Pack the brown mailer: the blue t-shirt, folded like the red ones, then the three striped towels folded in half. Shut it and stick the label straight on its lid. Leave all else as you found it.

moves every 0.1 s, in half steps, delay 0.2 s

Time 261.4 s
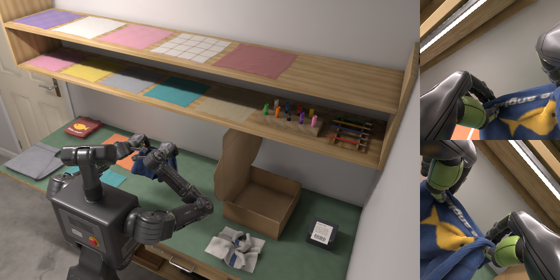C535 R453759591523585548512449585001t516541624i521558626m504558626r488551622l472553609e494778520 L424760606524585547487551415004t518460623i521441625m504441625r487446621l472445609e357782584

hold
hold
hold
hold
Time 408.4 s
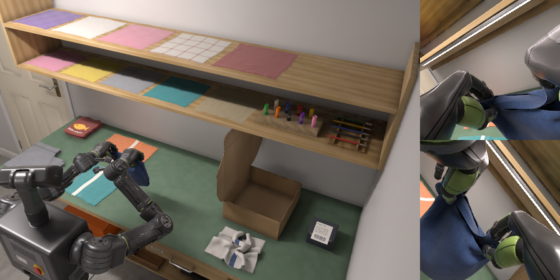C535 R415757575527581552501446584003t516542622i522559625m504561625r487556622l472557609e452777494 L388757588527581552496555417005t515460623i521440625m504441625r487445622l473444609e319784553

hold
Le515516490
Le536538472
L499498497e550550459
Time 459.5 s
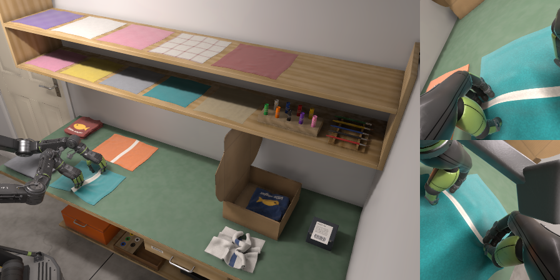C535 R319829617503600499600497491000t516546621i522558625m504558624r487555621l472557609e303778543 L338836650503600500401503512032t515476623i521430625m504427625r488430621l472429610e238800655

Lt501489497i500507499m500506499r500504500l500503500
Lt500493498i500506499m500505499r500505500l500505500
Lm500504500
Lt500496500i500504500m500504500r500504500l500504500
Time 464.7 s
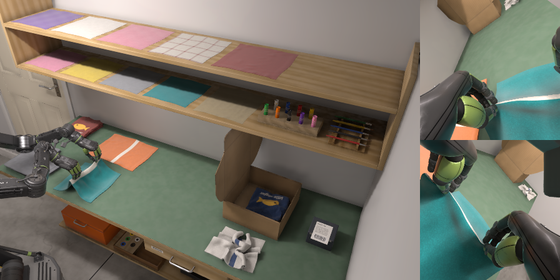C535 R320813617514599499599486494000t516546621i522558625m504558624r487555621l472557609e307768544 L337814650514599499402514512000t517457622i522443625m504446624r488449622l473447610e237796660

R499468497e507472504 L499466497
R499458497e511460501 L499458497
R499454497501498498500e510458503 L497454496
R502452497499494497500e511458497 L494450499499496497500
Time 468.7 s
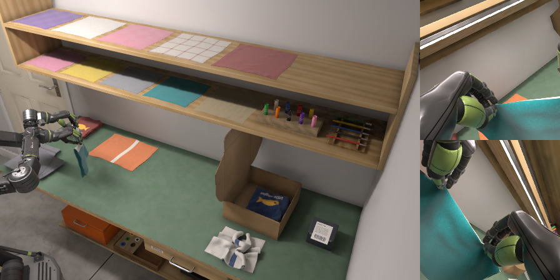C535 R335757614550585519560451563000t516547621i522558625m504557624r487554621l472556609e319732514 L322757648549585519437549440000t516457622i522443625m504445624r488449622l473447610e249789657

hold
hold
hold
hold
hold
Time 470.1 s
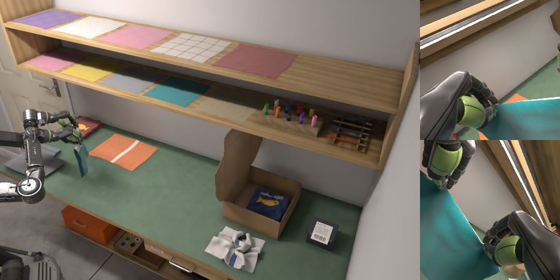C535 R335757613549585519560451563000t516547621i522558625m504557624r487554621l472556609e318755519 L322757648549585519437549440000t516457622i522443625m504445624r488449622l473447610e249788657

R498500499e469582540
Re462580543
Re459572546
R497498498e454562550
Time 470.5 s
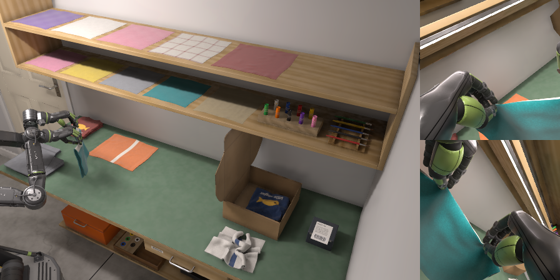C535 R335757614550585519560451563000t516547621i522558625m504557624r487554621l472556609e312773528 L322757648549585519437549440000t516457622i522443625m504445624r488449622l473447610e249788657

Re461546538
R497498498500500500500
R499498497
hold
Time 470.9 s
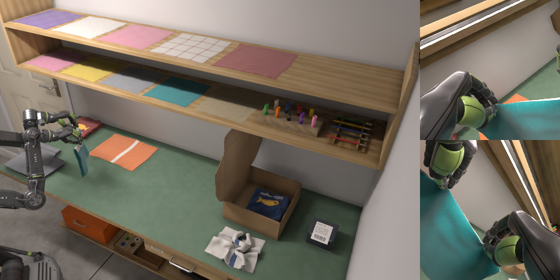C535 R335757614549585519560451563000t516547621i522558625m504557624r487554621l472556609e304782535 L322757649549585518437549440000t516457622i522443625m504445624r488449622l473447610e249788657

hold
hold
Le506514481
Le515528456
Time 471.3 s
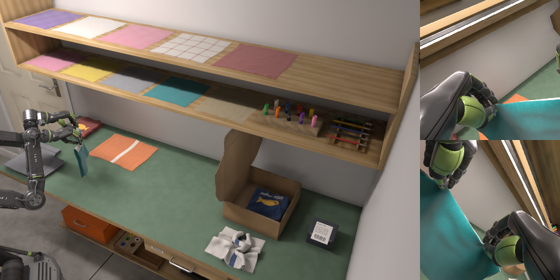C535 R335757614549585518560451563000t516547621i522558625m504557624r487554621l472556609e304782535 L322757648549585519437549440000t516457622i522443625m504445624r488449622l473447610e249788657

L498498499e519536437
Le520536431
L497498498501498498500e519530428
L497498498e518524426
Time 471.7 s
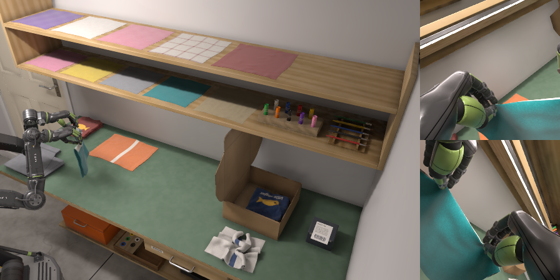C535 R335757614550585518560451563000t516547621i522558625m504557624r487554621l472556609e304782535 L322757648550585518437549440000t516457622i522443625m504445624r488449622l473447610e253795645

L498498499e518518426
L498500499m501503499e513510448
Le504504480
hold
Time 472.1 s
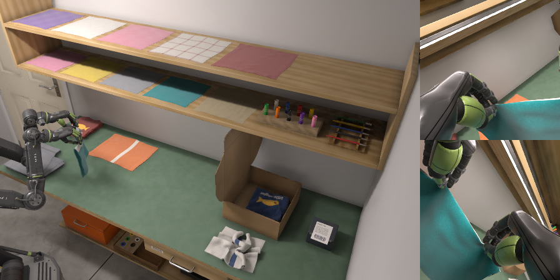C535 R335757613549585519560451563000t516547621i522558625m504557624r487554621l472556609e304782535 L322757648550585518437550440000t516457622i522443625m504445624r488449622l473447610e256799631

Lm500503499
hold
hold
Lt501487495
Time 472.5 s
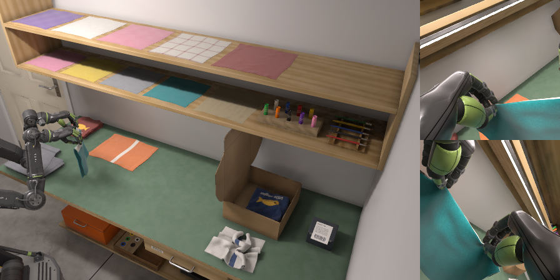C535 R335757614549585519560451563000t516547621i522558625m504557624r487554621l472556609e304782535 L322757648550585519438550440000t516457622i522443625m504445624r488449622l473447610e256799630

Lr500501500 B501497501
B502493504
Li498512496 B503487506
B504482508
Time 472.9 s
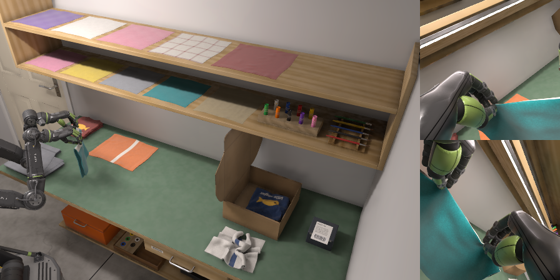C535 R336757614550585519560451563000t516547621i522558625m504557624r487554621l472556609e305782535 L322757648550585519438550440000t516457622i522443626m504445624r488449622l473447610e257799629

Lm500504499 B506477511
Ll500501500 B507473514
Lt502486494i500512495r500501500 B509468515
Li500513495 B510464517
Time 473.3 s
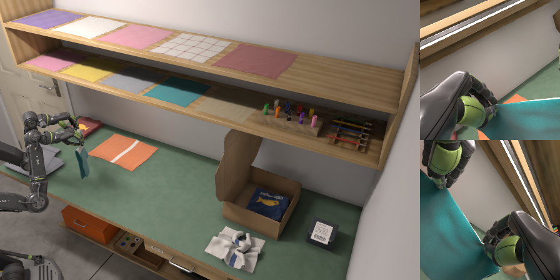C535 R339757609549585520558451565000t516547621i522558625m504557624r487554621l472556609e312782530 L325757643549585521440550438000t515457622i521443626m504446625r488449622l473447610e260799623

B511460520
B512456522
B513452523
Lm500504498 B514448525
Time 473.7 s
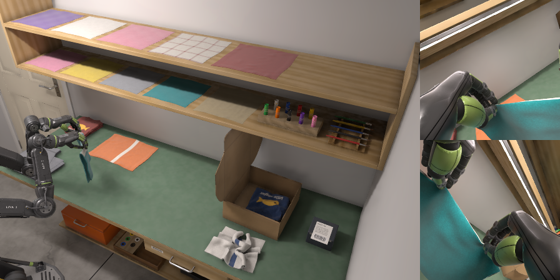C535 R347757602548585523554451568000t516547621i522558625m504557624r487554621l472556609e323782521 L330757636548585523444550434000t516457622i522444626m504446625r488450622l473448610e266799611

B515445526
B516442528
B517439530
B518437531
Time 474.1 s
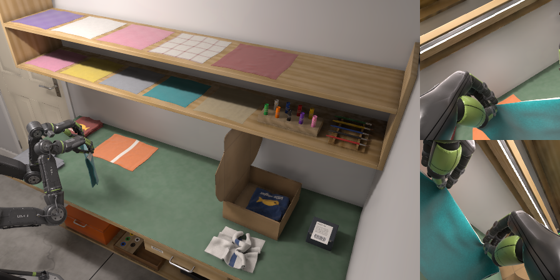C535 R357757593546585527549451572000t516547621i522558625m504557624r487554621l472556609e340782510 L338757625546585527449550430000t516457622i522444626m504446625r488450622l473448610e276799596

B518435531
L499498497499500502500 B518433532
B519431534
B520430535
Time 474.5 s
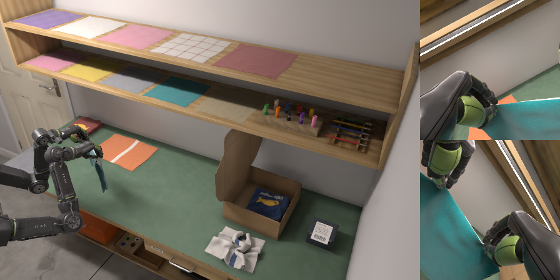C535 R371757583543585531541451577000t516547621i522558625m504557624r487554621l472556609e362782500 L348757613543585531456550425000t516457622i522444626m504446625r488450622l473448610e290799578

B520430534
B520429534
B520429535
B520429535
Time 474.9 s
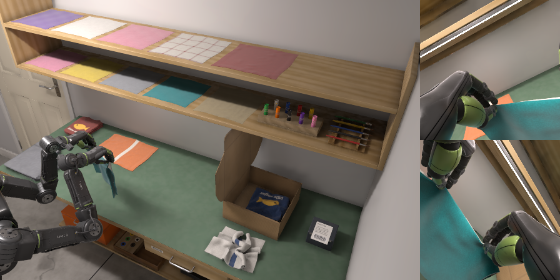C535 R386757574539585535533451581000t517547621i522558625m504557624r487554621l472556609e386782490 L361757602539585535464549421000t516457622i522444626m504446625r488450622l473448610e306799561

L499496497 B520430534
B520431533
B519432533
B518434532
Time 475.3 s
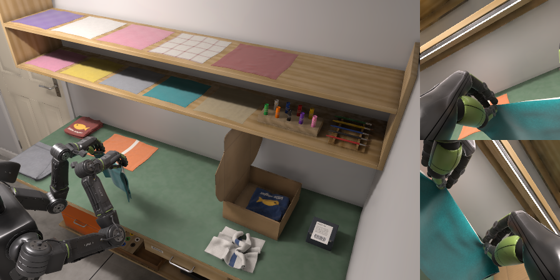C535 R402757567535585539525451584000t517547621i522558625m504557624r487554621l472556609e411782483 L374757591535585539472550418000t516457622i522444626m504446625r488450622l473448610e325799546

B518436531
B517439530
B516442528
B515444527
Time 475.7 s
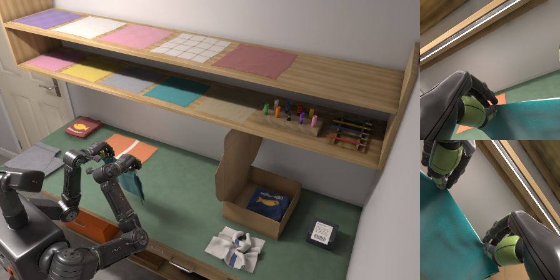C535 R418757561531585542517451586000t517547621i522558625m504557624r487554621l472556609e434782479 L388757583531585542480550415000t515457622i522444626m504446625r488450622l473448610e342799533

B515447526
B514451524
B512454522
B511458520
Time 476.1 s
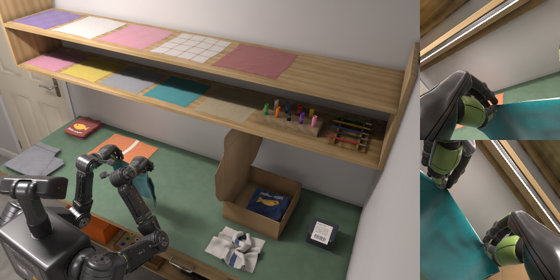C535 R431757558528585545510451587000t517547621i522558625m504557624r487554621l472556609e454782478 L400757578528585545487550414000t515457622i522444626m503446625r488450622l473448610e358799524

B510463518
B509467516
B508472514
B506476512
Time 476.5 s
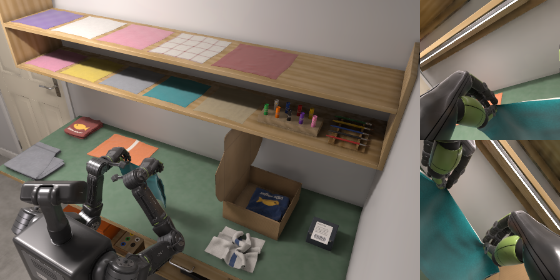C535 R441757557525585546505451587000t517547621i522558625m504557624r487554621l472556609e468782477 L408757574525585546491550414000t515457622i522444626m503446625r488450622l473448610e370799518

B505481509
B504486506
B502491504
hold
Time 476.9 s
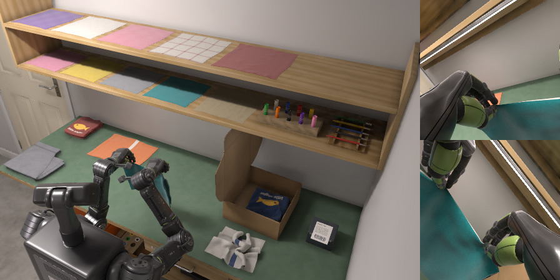C535 R446757556524585547503451587000t517547621i522558625m504557624r487554621l472556609e475782478 L413757573524585547494550413000t515457622i522444626m503446625r488450622l473448610e376799516

hold
hold
hold
hold
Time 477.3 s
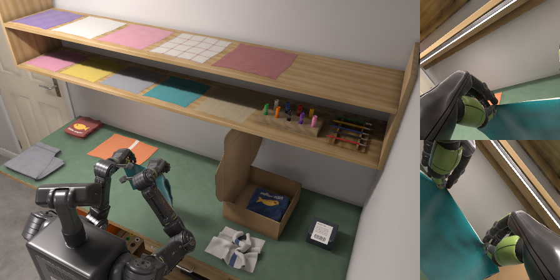C535 R446757556524585547502451587000t517547621i522558625m504557624r487554621l472556609e476782478 L413757573524585547494549413000t515457622i522444626m503446625r488450622l473448610e377799515

hold
hold
hold
hold
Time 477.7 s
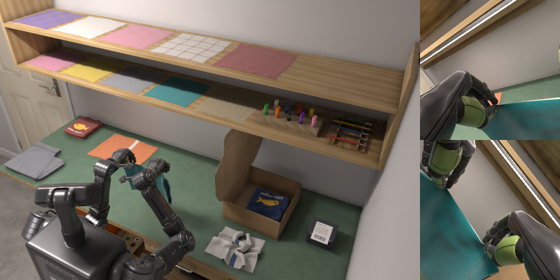C535 R446757556524585547502451587000t517547621i522558625m504557624r487554621l472556609e476782478 L413757573524585547494549413000t515457622i522444626m503446625r488450622l473448610e377799515

hold
hold
hold
hold
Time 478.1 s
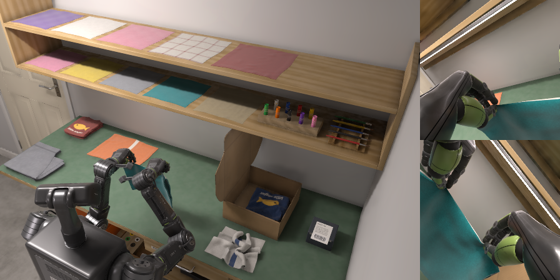C535 R446757556524585547502451587000t517547621i522558625m504557624r487554621l472556609e476782478 L413757573524585547494549413000t515457622i522444626m503446625r488450622l473448610e377799515

hold
hold
hold
hold
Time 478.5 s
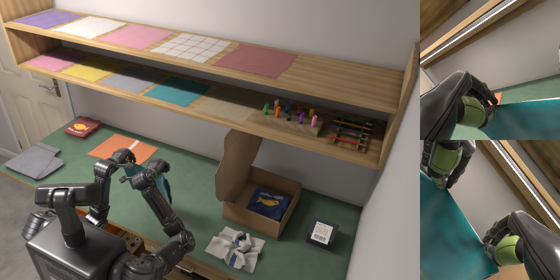C535 R446757556524585547502451587000t517547621i522558625m504557624r487554621l472556609e476782478 L413757573524585547494549413000t515457622i522444626m503446625r488450622l473448610e377799515

hold
hold
hold
hold
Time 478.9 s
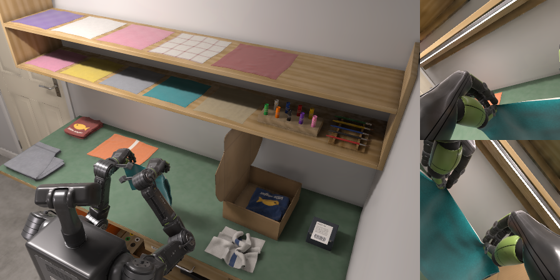C535 R446757556524585547502451587000t517547621i522558625m504557624r487554621l472556609e476782478 L413757573524585547494549413000t515457622i522444626m503446625r488450622l473448610e377799515

hold
hold
hold
hold
